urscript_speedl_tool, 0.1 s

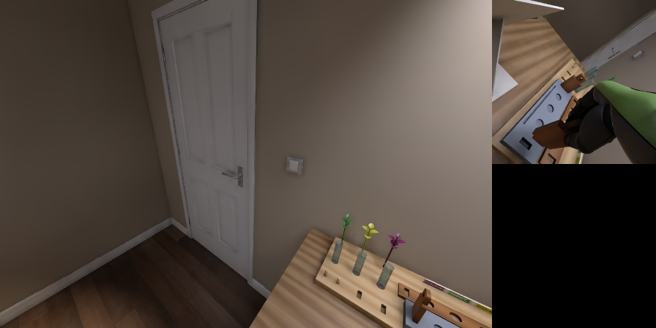R 706 496 175, 15 96 23, -80 -1 60, 7, tips 15 36 125, 24 58 125, 6 57 126, -10 43 55. Base. Head -1 23. Camera 699, 0 39 92, 100 0 0

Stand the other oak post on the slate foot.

speedl(in_tool([0.006, -0.003, 0.025, 0.00, 0.00, 0.00]), a=5)
rq_move(255)
set_thumb([0.000, 0.000, 0.000])
set_index([0.000, 0.000, 0.000])
set_middle([0.000, 0.000, 0.000])
set_ring([0.000, 0.000, 0.000])
set_base([0.000, 0.000, 0.00])
set_head([0.00, 0.00])
